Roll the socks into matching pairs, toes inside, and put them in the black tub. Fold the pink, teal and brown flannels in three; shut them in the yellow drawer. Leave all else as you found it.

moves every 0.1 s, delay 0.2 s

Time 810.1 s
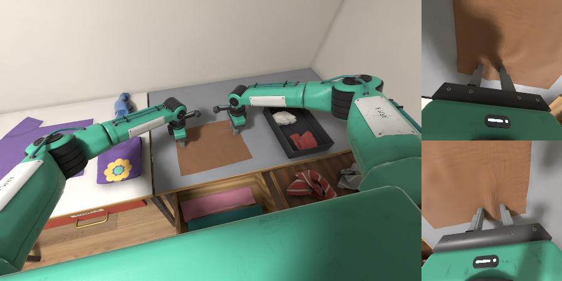C554 R529676393500600500474500596038e594577341 L467676375500600500527500404038e406595309 E488554

R500502498500500500496 L499502499499500500497
hold
L499502499500500500500
R500502499500500500497 L499502498500500500497
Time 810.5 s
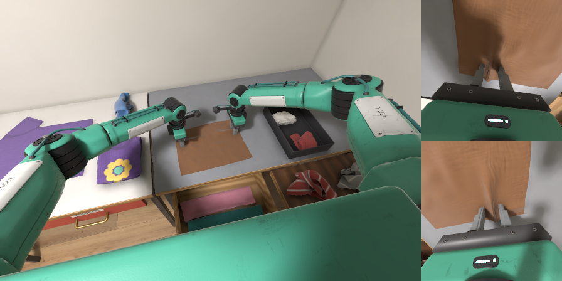C554 R529676393500600500474500596032e594577341 L467676375501600500527500404032e406596308 E488554

hold
R500502499500500500496 L500502498500500500496
hold
hold
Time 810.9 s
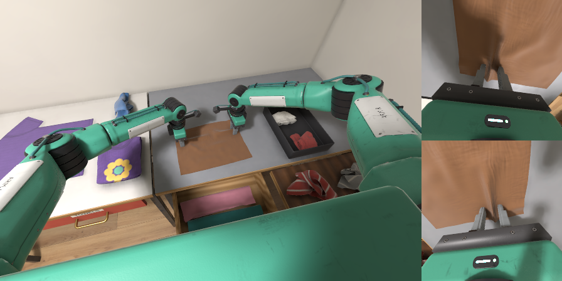C554 R529676392500600500474500596028e594577341 L467676375500600500527499404029e406595308 E488554

R500502499500500500496 L499502499500500500496
hold
R500502499500500500495 L500502499499500499496
hold
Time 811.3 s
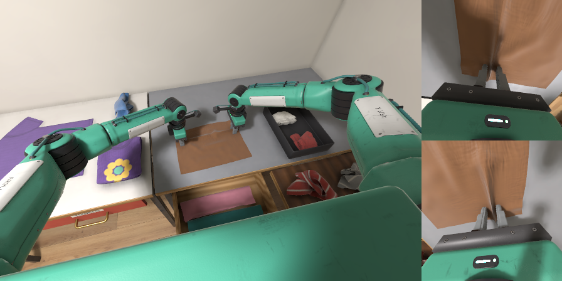C554 R529676393500600500474500596021e594577341 L467676375500600500527500404021e406595308 E488554

L500501498500500500500
hold
R500501498500500500497 L499501499500500500496
R500501498500500500497
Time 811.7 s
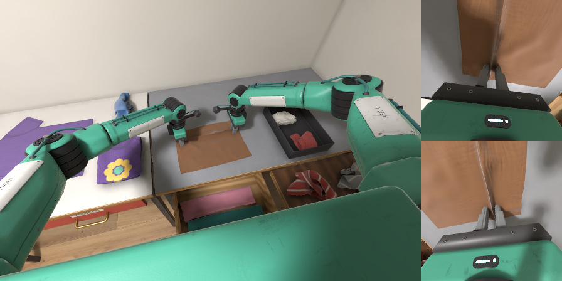C554 R529676393500600500474500596016e594577341 L467676375500600499527499404017e406596308 E488554

hold
hold
R500501499500500500496 L500500498500500500497
R500500499 L500500498500500500505
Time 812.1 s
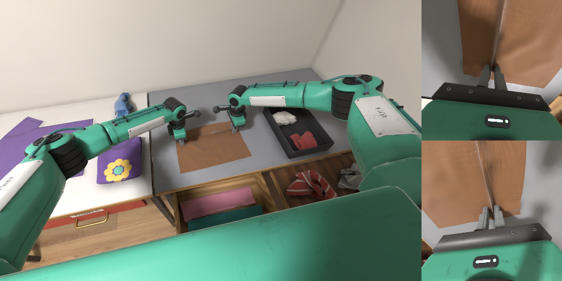C554 R529676392500600500474500596013e594577341 L467676375500600499527499404013e406595308 E488554

hold
L499500499
R500500499500500500497 L499500499500500500497
hold
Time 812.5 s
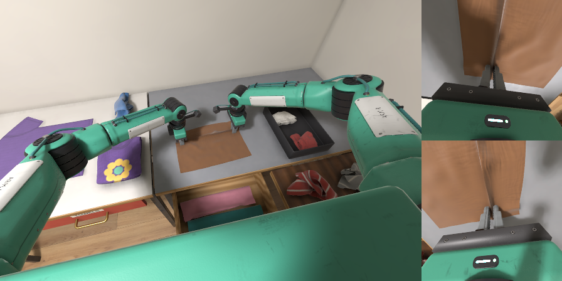C554 R529676392500600500474500596009e594577341 L467676374500600499527499404008e406595308 E488554

R500500498500500500505 L500500499500500500506
hold
R500500499500500500497 L499500498500500499497
hold
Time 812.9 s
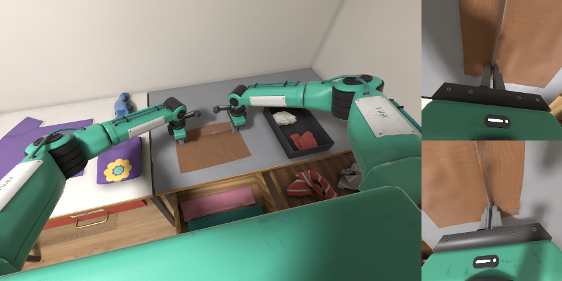C554 R529676392500600500474500596005e594577341 L467676375500600499527500404007e406595308 E488554

L499500499500500500504
R500500499500500500504 L500500499
R500500499500500500497 L500500499500500500497
hold
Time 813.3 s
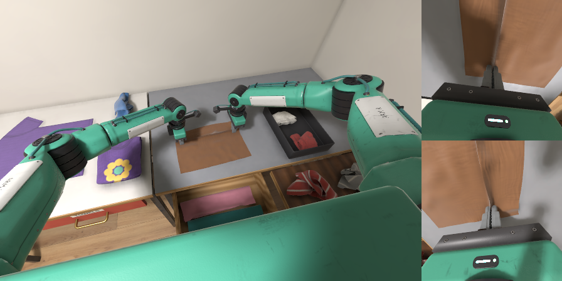C554 R529676392500600500474500596002e594577341 L467676374500600499527499404003e406596308 E488554

hold
R500500499500500500504 L500500499500500500504
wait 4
R501495498 L500495499500501500500
R501489498501501500500 L499490498
R501484498501502500500 L499485498501501500500
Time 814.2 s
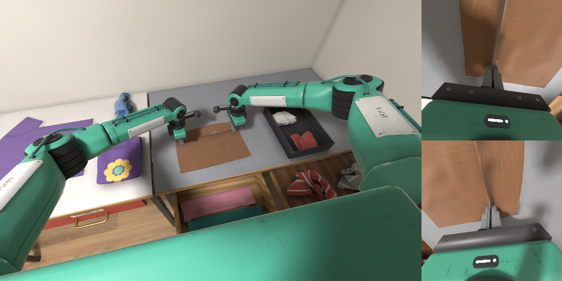C554 R529676392500600500474500596002e594577341 L467676374500600499527499404002e406596308 E488554

R501482497e503490501 L500483497501502500500
R501481496500501500500e503489501 L499482496501502500500
R501480497500502500500 L499480496
R501478495 L499477495500501500500
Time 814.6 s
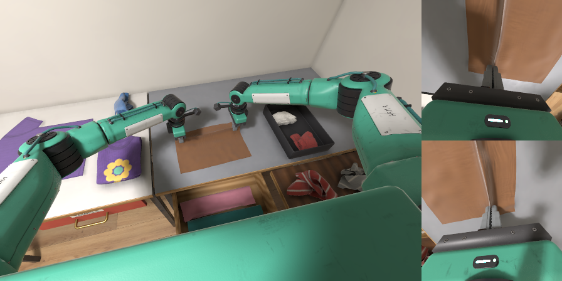C554 R530670391499600500475499597002e597574340 L467671374500600500525500403002e404593308 E488554

R501474493 L500475494e493487503
R500469491 L499471492
R500467489 L500467490
R501466487e509482498 L500466488
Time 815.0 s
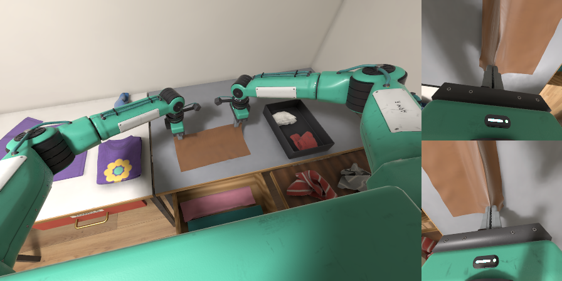C554 R530663390499600501477499597002e601569339 L467663372500600500524500403002e400589308 E488554

R501467485 L500467487
R501470484 L501470486
R502475482 L502474484
R503478479499500499500 L502478480499500500500
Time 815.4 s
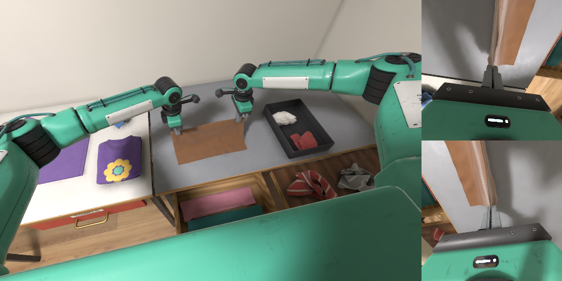C554 R531647385499600501477499597002e607561338 L467647368500600501524500403002e395583308 E488554

R504481474498500499500 L503481476498500499500
R505483468497500499500 L505484470497500499500e492494497
R506485464496500499500 L506485465496500499500
R507489461496500499500e513493492 L507488463496500499500
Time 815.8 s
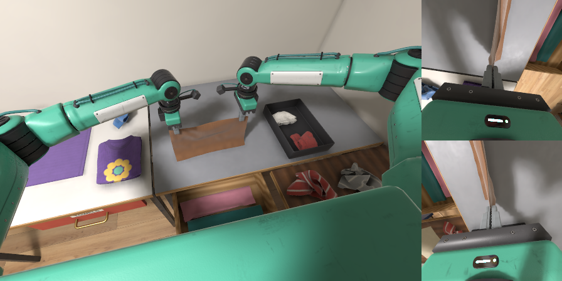C554 R532638376500600500477500597002e612557335 L468638360501600499524499403002e391579307 E488554

R508493460497500499500 L507493462497500499500
R507497459496500499500 L508498460496500499500
R508501459495500499500 L508501459495500499500
R509504457494500499500 L508504458494500499500
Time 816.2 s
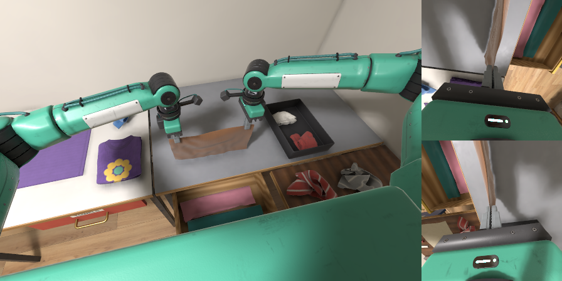C554 R535633363501600495477505597002e619554331 L471633347502600495524495403002e387579305 E488554

R509506455494500499500e510501492 L509505457494500499500
R509507454495500498500e510503492 L509507455495500499500
R509507455495500498500e509506492 L509508455495501499500
R509509456494500499500e509506492 L509509456494501498500
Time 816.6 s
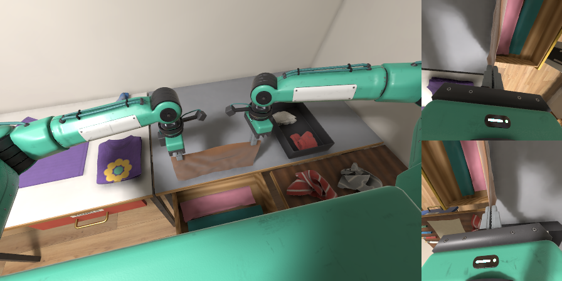C554 R539635343502599487477513596002e625555326 L475634327503599487524486404002e386583303 E488554

R509510457494500499500 L510510458494500498500
R510514458495500498500 L510515458495500499500e502515495
R509518458495500498500 L510518458496500499500
R509523458495500499500 L510523458495500499500
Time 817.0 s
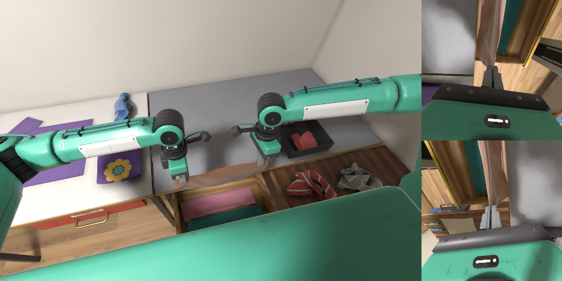C554 R543638324504598480478521595002e629557323 L479638309505598479523479405002e386589301 E488554

R509526460496500499500 L509526460495500498500
R508525466496500499500 L507525466495500498500
R505522472496500499500 L506522472496500499500
R504517479496500499500 L504518479497500499500
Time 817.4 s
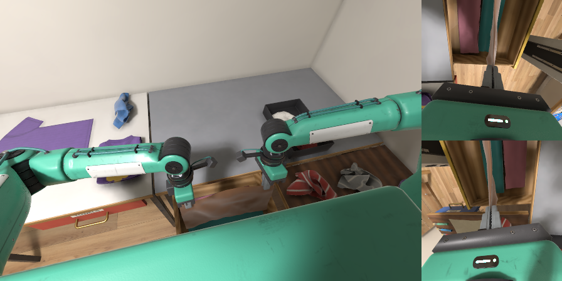C554 R547647309506596474478527594002e632564320 L483647293506596473523473407002e388598297 E488554

R503514484 L503514484
R502512487499500500500 L502512487499500500500
R501511488 L502511489499500500500
R501509491499500500500 L502509490
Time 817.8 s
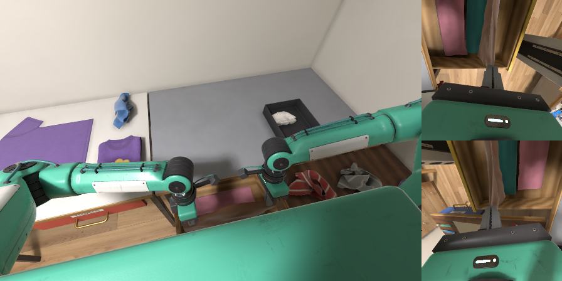C554 R550657297507595468478533592002e632569319 L486657282508595468522467408002e389605294 E488554

R501507492e497502502 L501508491499500499500
R501506494499500499500 L500506494498500499500
R500504496499500499500 L500504496
hold
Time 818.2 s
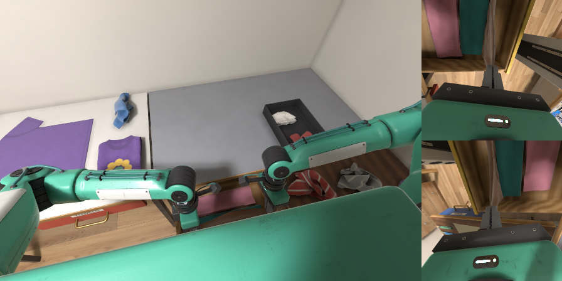C554 R550661294507594467478534592002e631571318 L487660278508594467522466408002e390608292 E488554

L500500499
R500499499
hold
hold
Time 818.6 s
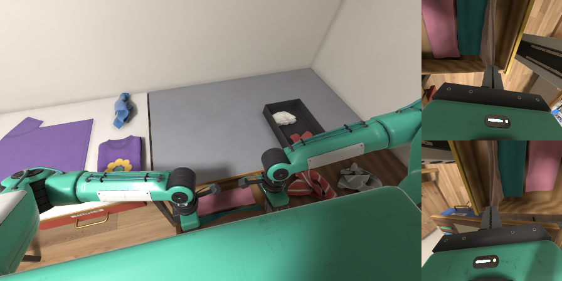C554 R551662292508594466479535591002e630572319 L487662277509594466522465409002e390609291 E488554

hold
hold
hold
hold
